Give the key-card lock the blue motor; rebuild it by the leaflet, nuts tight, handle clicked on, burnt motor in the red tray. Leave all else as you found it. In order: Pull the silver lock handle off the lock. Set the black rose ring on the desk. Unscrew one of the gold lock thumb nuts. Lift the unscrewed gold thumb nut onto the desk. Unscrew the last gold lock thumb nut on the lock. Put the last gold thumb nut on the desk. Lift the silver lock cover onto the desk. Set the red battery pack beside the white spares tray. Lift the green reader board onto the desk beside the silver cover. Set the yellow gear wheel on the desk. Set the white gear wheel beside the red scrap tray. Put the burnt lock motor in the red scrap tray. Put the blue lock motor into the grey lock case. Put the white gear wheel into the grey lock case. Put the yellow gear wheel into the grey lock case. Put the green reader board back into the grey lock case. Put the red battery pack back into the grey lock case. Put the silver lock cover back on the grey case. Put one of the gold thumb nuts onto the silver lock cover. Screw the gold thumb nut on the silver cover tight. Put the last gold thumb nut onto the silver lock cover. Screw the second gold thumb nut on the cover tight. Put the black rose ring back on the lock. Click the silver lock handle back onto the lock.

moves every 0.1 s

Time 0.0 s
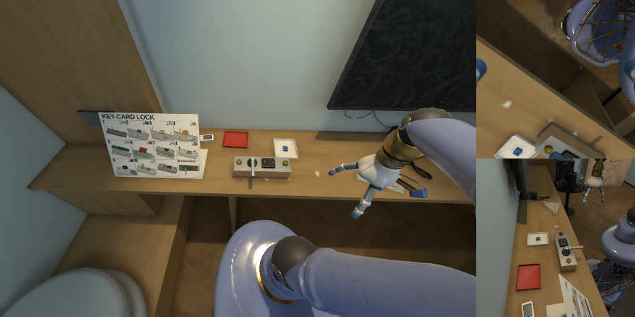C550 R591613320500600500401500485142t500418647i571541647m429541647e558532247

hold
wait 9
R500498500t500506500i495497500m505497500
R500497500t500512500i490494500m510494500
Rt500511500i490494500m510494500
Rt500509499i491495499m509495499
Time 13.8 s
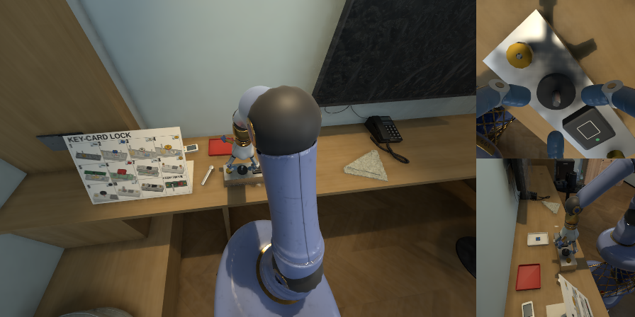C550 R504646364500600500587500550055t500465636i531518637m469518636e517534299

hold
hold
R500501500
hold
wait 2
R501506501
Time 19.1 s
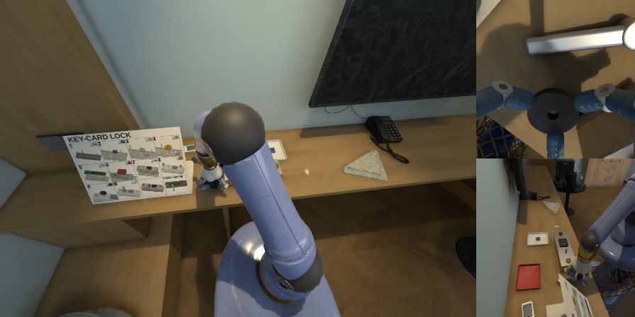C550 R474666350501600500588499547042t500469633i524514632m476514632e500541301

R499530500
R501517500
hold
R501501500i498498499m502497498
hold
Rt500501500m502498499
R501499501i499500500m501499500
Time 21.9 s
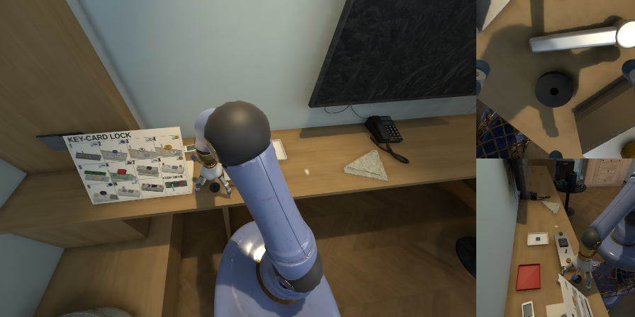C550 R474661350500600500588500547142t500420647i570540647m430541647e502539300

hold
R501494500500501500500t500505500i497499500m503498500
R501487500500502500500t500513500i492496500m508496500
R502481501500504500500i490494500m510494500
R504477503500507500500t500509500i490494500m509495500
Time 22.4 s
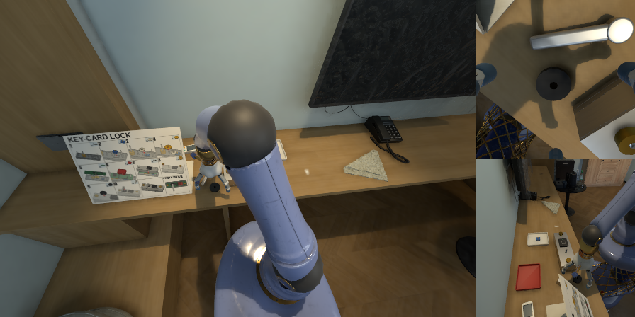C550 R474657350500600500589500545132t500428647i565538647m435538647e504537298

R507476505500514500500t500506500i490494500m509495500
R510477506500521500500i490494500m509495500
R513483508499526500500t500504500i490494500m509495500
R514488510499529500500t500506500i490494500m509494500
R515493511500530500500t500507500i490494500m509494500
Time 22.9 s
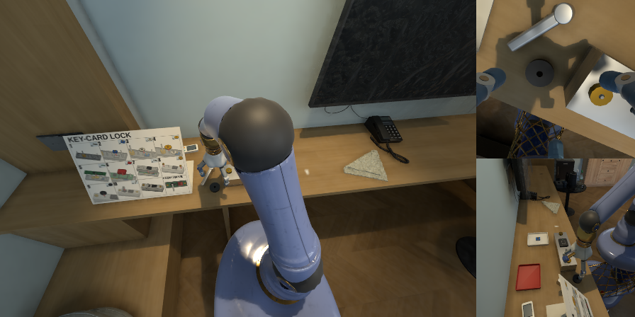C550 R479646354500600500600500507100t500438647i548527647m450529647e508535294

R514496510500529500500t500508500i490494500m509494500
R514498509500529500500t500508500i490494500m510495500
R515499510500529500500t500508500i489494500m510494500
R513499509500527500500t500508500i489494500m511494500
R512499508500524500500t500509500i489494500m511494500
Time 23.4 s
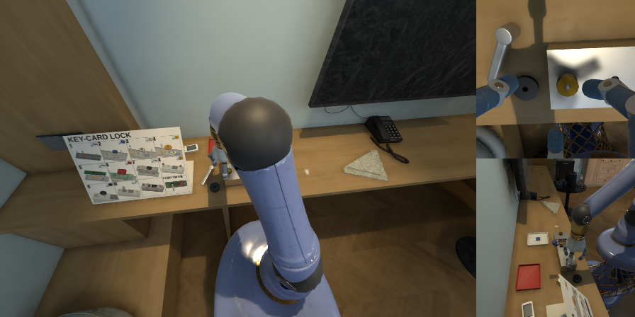C550 R487645360499600500589500455068t500451647i532519647m465520647e507535295

R509502506500518499500t500512500i490494500m511494500
R506504504500512499500t500512499i495497499m505497499
Rt500513499i497498499m506497499
R501501501t500507500m502499500
R500500500500500500500t500502499i494497498m506496498
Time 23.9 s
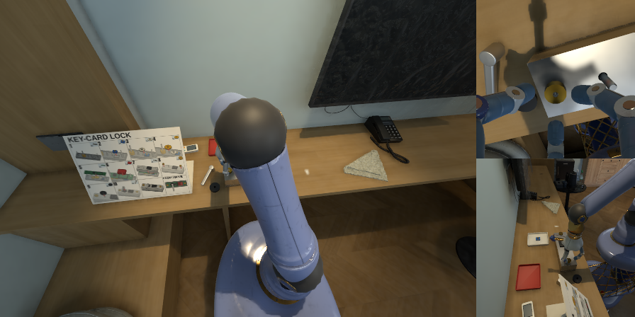C550 R489646362500600500579500439041t500469647i523513646m476514646e506536296

Rt500501500i499500500m501499500
Ri501501501
Rt500504499i498499499m503498499
Rt500503500i501500500m500500501
Rt500501500i499499500m501500500
Rt500503499i496498499m504498498
Rt500502500i501501501m499501500
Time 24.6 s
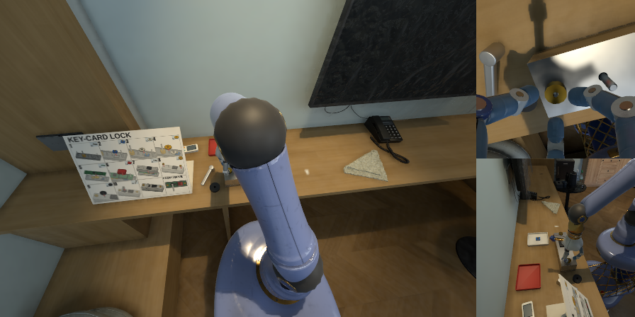C550 R489646362500600500579500439032t500473646i519511645m480511645e506536296

Ri499499500m502499500
R500500500t500499501i503502501m497502501
R500505500t500500501m498501501
R500512501501500501500
R500515501
R501513500
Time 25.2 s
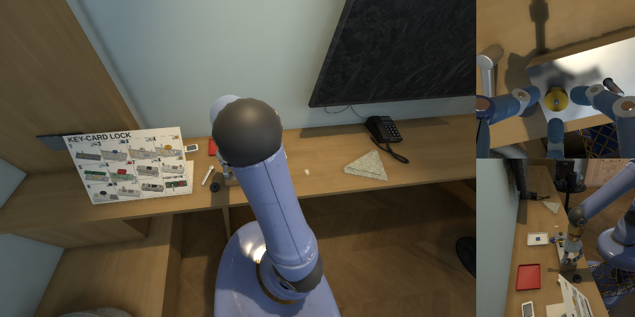C550 R489650362500600501579501439036t500474647i522513646m478513647e505537298

R501508499
R500503500
hold
Rt500502500i499499500m501499500
Rt500506500i496498500m504497500
hold
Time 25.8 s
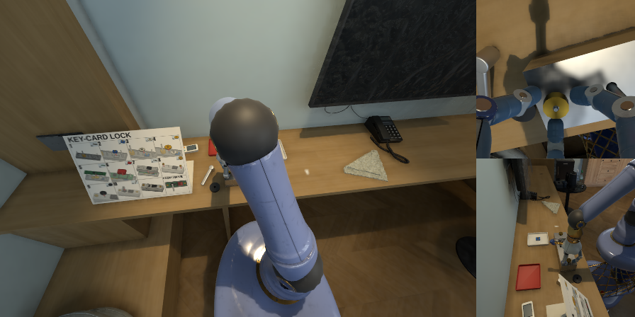C550 R489652362499600501579501439032t500476647i521512646m479512647e504538299

Rt500506500i496498500m505498500
Rt500506500i496497500m505498500
Rt500501500m505498500
Rt500502499i500499500m501499499
Rt500506497i495497497m506496497
Rt500511495i490494494m511494494
Rt500513494i486492493m514492492
Ri487493494
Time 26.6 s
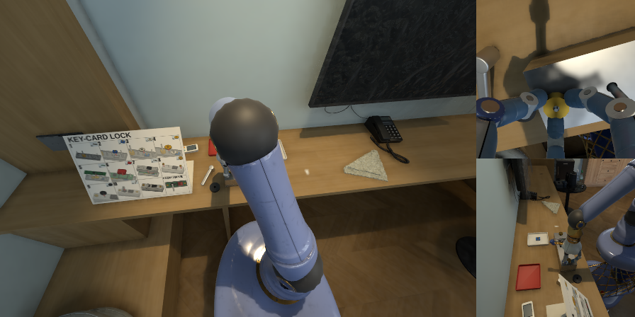C550 R489652362499600501579501439021t500482646i516509646m484509646e504538299

hold
hold
R500499500500475499500
R500499500499450499500
R501499500499440499500
R501499500500439499500
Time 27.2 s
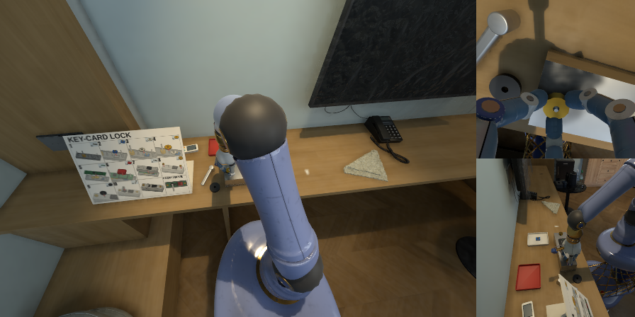C550 R489652362500600500600500502020t500482646i515511646m483508646e507537301

R501499500500439500500i489491494m515495493
R501499500500439500500
R501499500500439500500
R501499500500439499500
R501500501499439499500i489490493
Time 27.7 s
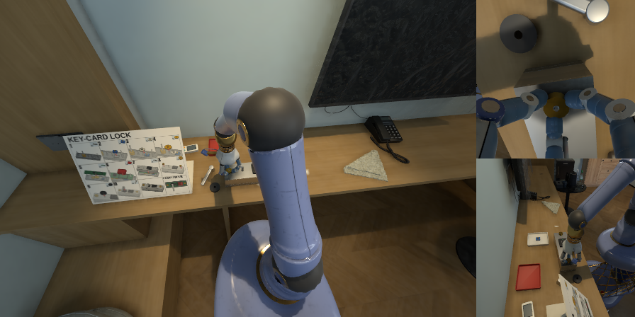C550 R489652361500600500541500591020t500482646i515510646m484508646e514536303

R501500501499439499500
R501499501500438500500
R501499501500439500500
R500500501499439499500m515496493
R500500501499439499500
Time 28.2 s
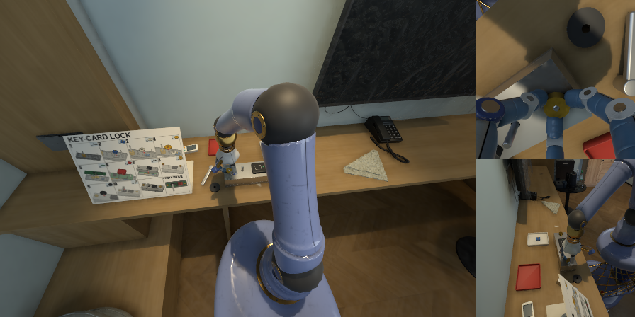C550 R489652361500600500436501576020t500482646i516510646m484508646e519536306

R500500501500439500500
R500500501500440500500
R500500500500440499500
R500500500499439499500
R500500500499439499500
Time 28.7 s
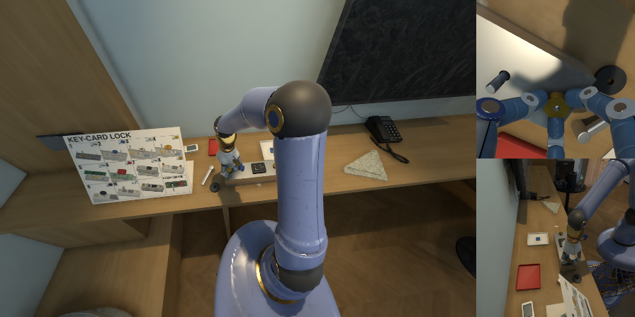C550 R489652362500600500403500476020t500482646i516510646m485509646e525537309

R500500500499439499500
R501500500500439499500
R501500500500439500500
R501500500499438499500
R501500500499442499500t500508497i491492495m511496495
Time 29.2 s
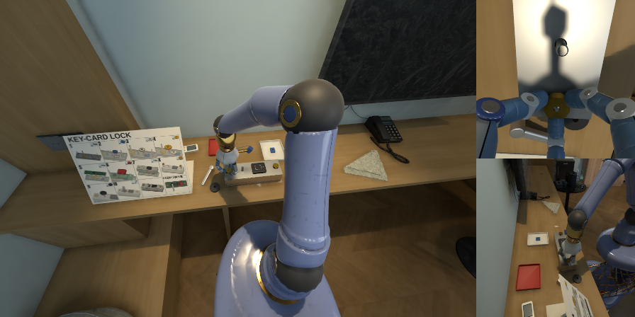C550 R489652362500600500479500402021t500483646i516510646m484510646e531538313

R501501500499461500500t500503499i497497499m504498499
R501501500500481500500t500499500i501500500m500501500
R501500500500494500500t500499500i502501500m500501500
Rt500498500m500501500
Rt500498500i502501500m499501500
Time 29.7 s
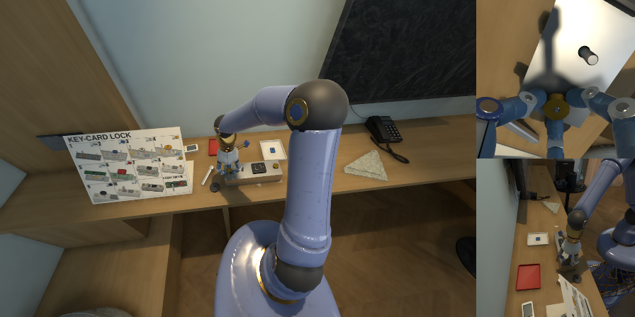C550 R489652362500600500506500400025t500480647i518511646m481510647e533539314

Rt500494499i505502500m497503499
Rt500494500i504502500m496503499
Rt500496500
R500500500500502500500
R500500499501520500500
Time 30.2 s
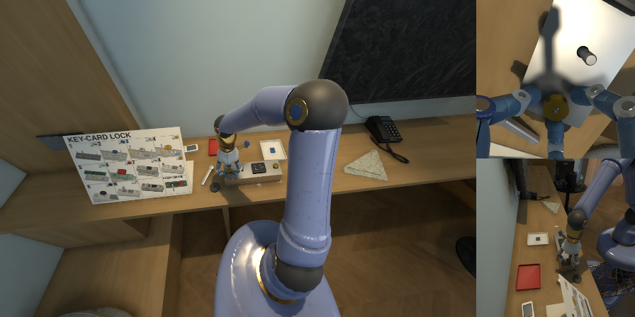C550 R489652362500600500505500400035t500474646i522513646m477513646e533539314

R499499499501543500500
R498499499501557500500
R499500500501561501500
R500500500501562501500
R501499499500560501500
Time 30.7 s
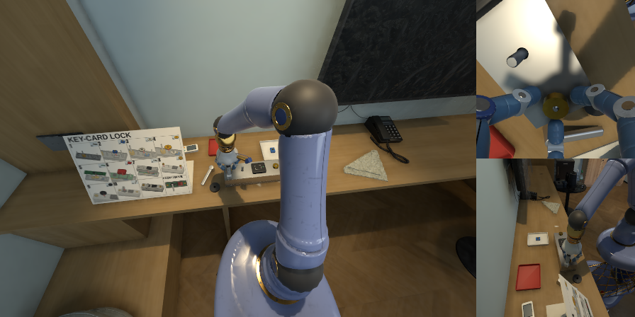C550 R489652361500600500414500448036t500474646i522513646m477513646e527537311

R500499500500560501500
R500500500501561501500
R500500500501560500500
R500499500500560500500
R500499500500561501500e486499493
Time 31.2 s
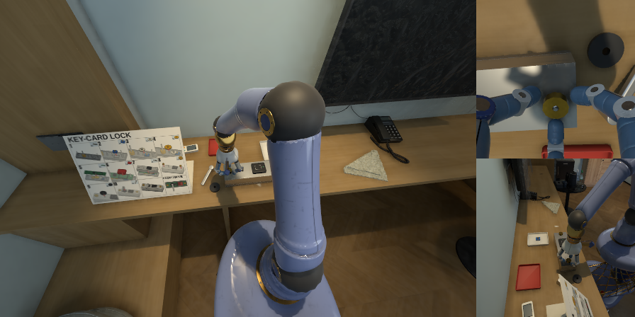C550 R489652361501600500416501554036t500474646i522513646m477513646e522536308

R500500500501561501500
R500500500501561501500
R501500500501561501500
R501500500500560501500
R500500500500560500500
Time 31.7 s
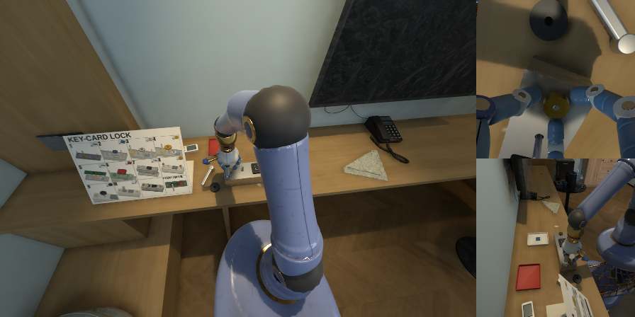C550 R489652362500600500512500599036t500474646i522513646m477513646e516536304

R500500500500561500500
R500500500501560501500
R500500500501561501500
R500500500501560500500
R500500500500560500500
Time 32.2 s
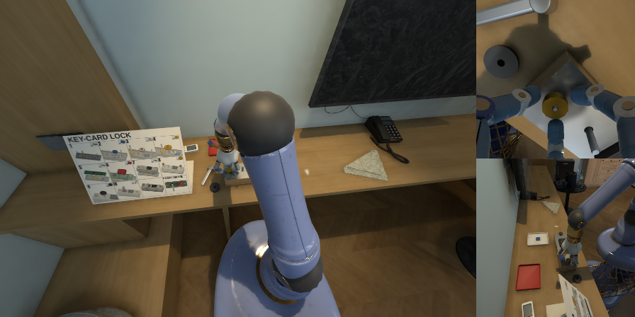C550 R490652362501600500595499532036t500474646i522513646m477513646e510537302

R500500500500560501500t500501500i500499500
R500500500501560501500t500502500i499499500m501499500
R500500499501559500500t500505498i494496498m506496498
R500500499500545500500t500503500i498499500m502499500
R500500500500523500500t500503501i498499501m503499501
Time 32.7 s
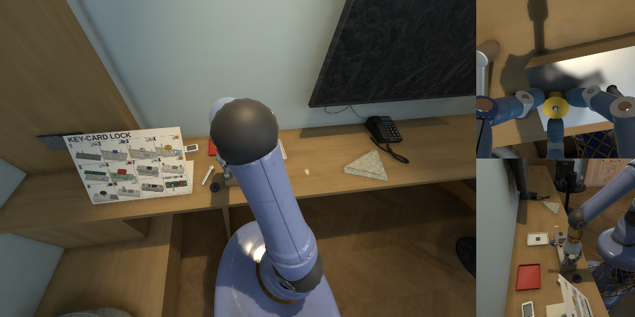C550 R490652362500600500581500442028t500478646i519511646m480511646e504538299

R500500501500509500500t500502501i498499501m502499501
R500500500t500504501m503498501
Rt500505500i496498500m504498500
Rt500500499i496498500m504497500
R500500500500498500500t500503499i499500500m502499499
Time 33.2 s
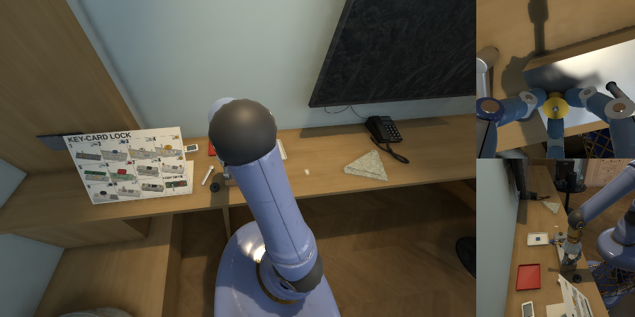C550 R490652362500600500579500439023t500480647i516510647m483510647e503538299

R500500500500480500500t500507497i495497497m506496497
R500500500500456500500t500512496i490494494m511494494
R501499500500442500500t500512494i487491492m515493492
R500499500500438499500t500512495i488490493
R500499500500439499500
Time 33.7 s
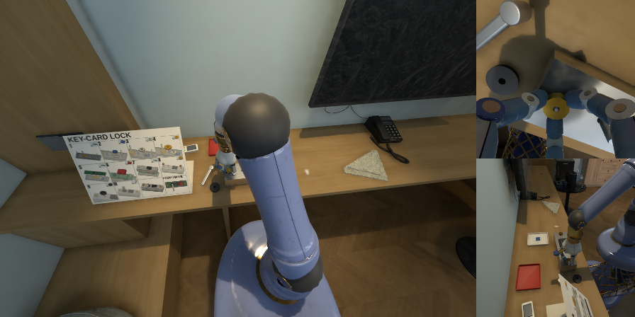C550 R489652361500600500600500509021t500483646i515510646m483508646e508537301

R500499500500439499500t500511495m514494493
R501499500499440500500
R500499500499439500500
R500499500500438500500
R500499500500439499500
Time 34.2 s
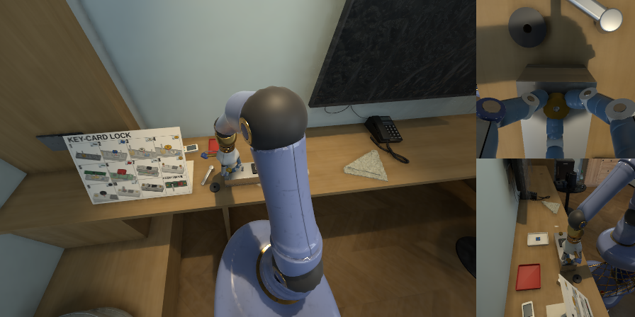C550 R489652361500600500524500597021t500483646i515510646m483509646e514536304

R500499500500439499500i488489493m515495493
R500499500499439499500
R500499500499439499500
R500499500499438499500
R500499500500439500500
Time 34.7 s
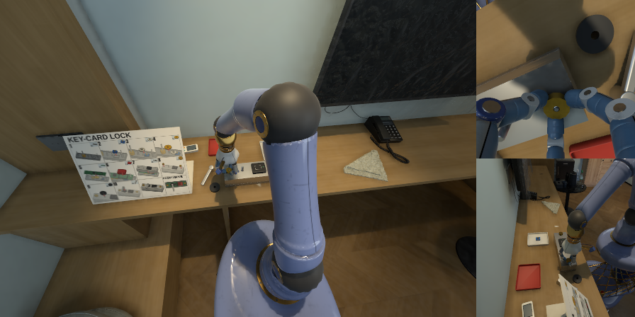C550 R489652361500600500423500564021t500483646i516510646m484509646e520536307

R500499500500439500500
R500499499499439499500
R499499499499439499500
R500499499499439499500
R500499499500439499500
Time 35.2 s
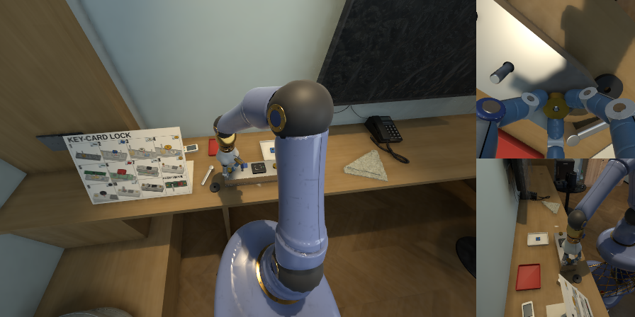C550 R489652361500600500405500470021t500483647i516510646m484509646e525537309

R500499499500438499500
R500499499499439499500
R500499499499439499500
R501499499499441499500t500510496i490491494m512496494
R501499499499456500500t500504499i496496498m505498498
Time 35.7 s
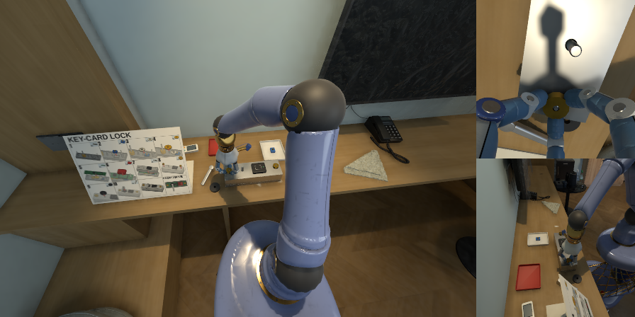C550 R489652361500600500494500400021t500482647i516509646m484509646e532538313

R501499499500480500500t500500499i500501500m499500500
R500499499500512500500t500499500i501501500m499501500
R500499499500542500500t500499500i502501500m499501500
R500499500501557501500t500499500i502501500m499501500
R501500500501561501500t500496499i504502500m496502500
